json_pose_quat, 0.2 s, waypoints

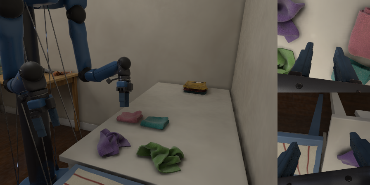R 323 -308 934, 25 0 -97, -28 96 -7, 94. L 467 69 928, 15 -30 -94, 1 95 -30, 40. Base. Camera 888 -835 1287, -34 90 -28, 93 36 2
{"right": {"position": [0.323, -0.308, 0.934], "rotation": [0.123, -0.147, 0.981, -0.019], "gripper": 0.094}, "left": {"position": [0.467, 0.069, 0.928], "rotation": [0.076, -0.006, 0.985, -0.152], "gripper": 0.040}, "base": [0.000, 0.000, 0.000]}

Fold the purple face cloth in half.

{"right": {"position": [0.324, -0.307, 0.934], "rotation": [0.122, -0.147, 0.981, -0.020]}, "left": {"position": [0.468, 0.071, 0.927], "rotation": [0.075, -0.006, 0.985, -0.153]}, "base": [-0.008, -0.011, -0.002]}
